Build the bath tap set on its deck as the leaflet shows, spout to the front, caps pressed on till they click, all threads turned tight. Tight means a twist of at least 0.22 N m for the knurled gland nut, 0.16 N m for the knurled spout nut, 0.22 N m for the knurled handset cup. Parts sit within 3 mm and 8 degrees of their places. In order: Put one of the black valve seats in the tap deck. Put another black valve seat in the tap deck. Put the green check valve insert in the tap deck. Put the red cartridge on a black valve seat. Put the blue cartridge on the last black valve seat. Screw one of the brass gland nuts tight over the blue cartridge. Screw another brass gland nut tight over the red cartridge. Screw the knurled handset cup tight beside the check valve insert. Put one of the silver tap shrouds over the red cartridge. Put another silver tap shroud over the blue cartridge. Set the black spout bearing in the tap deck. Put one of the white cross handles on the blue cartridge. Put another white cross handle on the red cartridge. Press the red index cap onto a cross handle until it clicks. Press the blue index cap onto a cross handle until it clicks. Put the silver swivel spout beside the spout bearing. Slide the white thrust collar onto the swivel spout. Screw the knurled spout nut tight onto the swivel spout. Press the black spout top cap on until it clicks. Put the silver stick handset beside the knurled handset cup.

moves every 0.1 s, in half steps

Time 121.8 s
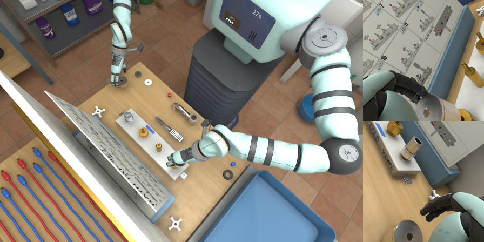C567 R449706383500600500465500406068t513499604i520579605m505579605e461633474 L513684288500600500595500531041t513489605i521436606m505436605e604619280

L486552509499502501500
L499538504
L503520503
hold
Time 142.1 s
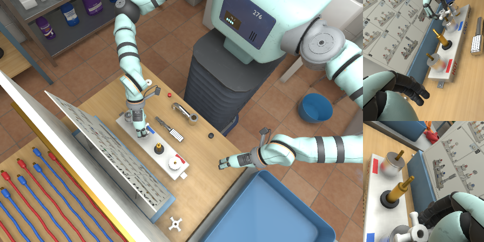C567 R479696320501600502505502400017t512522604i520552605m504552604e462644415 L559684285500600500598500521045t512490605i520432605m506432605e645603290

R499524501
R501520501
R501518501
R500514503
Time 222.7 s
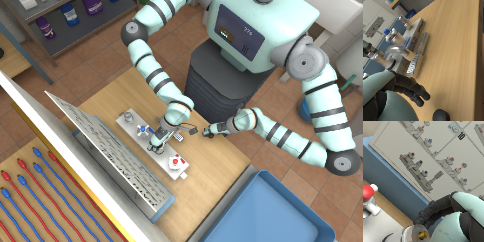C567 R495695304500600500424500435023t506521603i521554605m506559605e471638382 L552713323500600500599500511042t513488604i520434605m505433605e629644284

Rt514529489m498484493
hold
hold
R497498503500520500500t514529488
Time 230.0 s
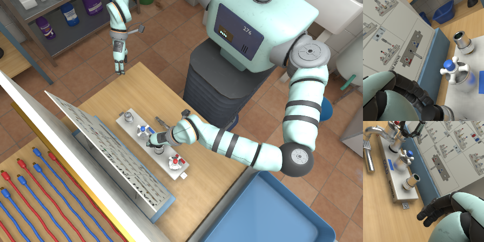C567 R456684383500600500484500401045t512510605i520568606m505568605e458613475 L495691304499600502599501511020t513478604i520446605m505446605e585631280

Lt500502500i500498500m500498500
Lt500505500i500492500m500493500
L500496503t500509500i500490500m500491500
L500488503499500499500t500506500i500492500
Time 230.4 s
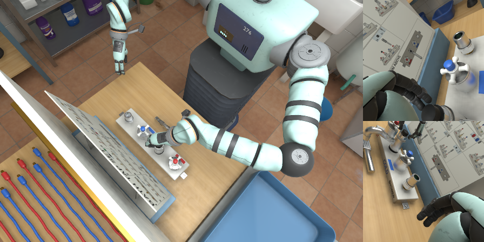C567 R456684383500600500484500401045t512510605i520568606m505568605e458613475 L495691304499600501599501511033t513484604i520438605m505439605e585631280

L501478504496500499500
L504474504i500499500
L511476503
L525486497
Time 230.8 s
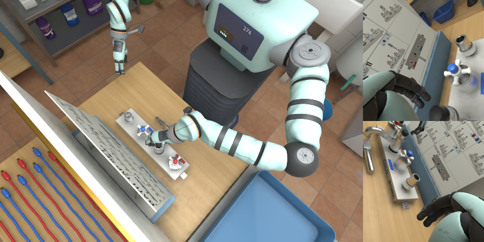C567 R456684383500600500484500401045t512510605i520568606m505568605e458613475 L497686304499600500599501511037t513486604i520436605m505436605e586628280

L535498496
R500500503 L525508497
L510514501
L501518504
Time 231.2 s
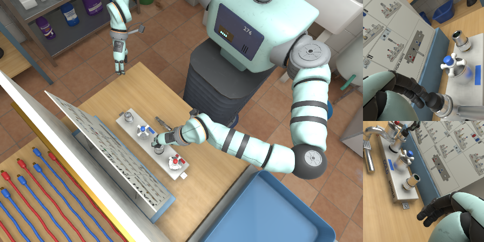C567 R456684383500600500484500401045t512510605i520568606m505568605e458613475 L501688303499600500599501511037t513486604i520436605m505436605e591628279

L499524504
L500530503
L501534501
hold
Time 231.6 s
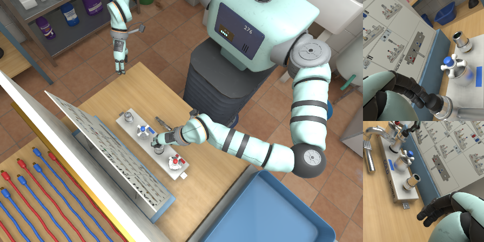C567 R456684383500600500484500401045t512510605i520568606m505568605e457613475 L501689304496600500599504511036t513486604i519438604m505436605e591630279

L504534501i501498502
Li501497502
hold
L504526501t500503500i502493502m500496500
L508494503t500505500i502489502m500494500
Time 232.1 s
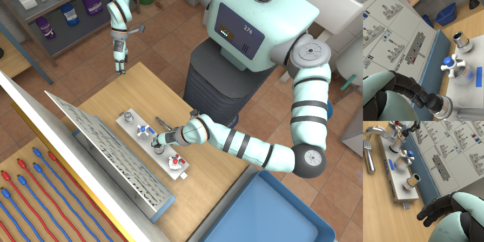C567 R456684383500600500484500401045t512510605i520568606m505568605e457613474 L501689303496600500599504511037t513486604i519437604m505435605e592630279

L520462506503498492500i502489502
L545460514511484500500i501494501
L578488524523468508500i499501500
L582526525534454514500i499504499
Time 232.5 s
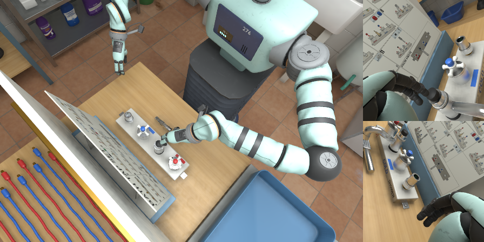C567 R455684383500600500484500401045t512510605i520568606m505568605e458613475 L511684306494599509597504524049t513490604i521427606m505430605e602627277

L567556524541446518500
L544576527544442521500
L524586530543444520500
L504584533531458514500
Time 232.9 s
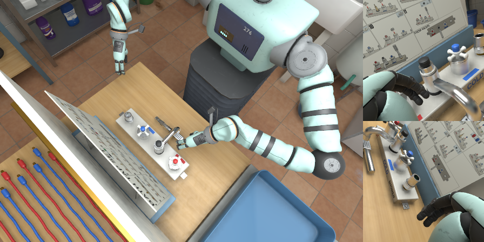C567 R456684383500600500484500401045t512510605i520568606m505568605e458613475 L521699312471590533578502563048t513491604i520431605m505430605e617646281

L490576533518476510500e506584534
L486556526509488506500
L487534516
L492514509
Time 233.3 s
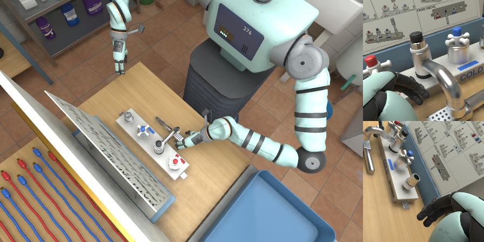C567 R456684383500600500484500401045t512510605i520568606m505568605e458613475 L518712317462585537570500572048t513491604i520431605m505430605e617660287

hold
hold
L496508510500498500500t500497500i500503500m500503500
L492518514500494500500t500495500i500505500m500505500
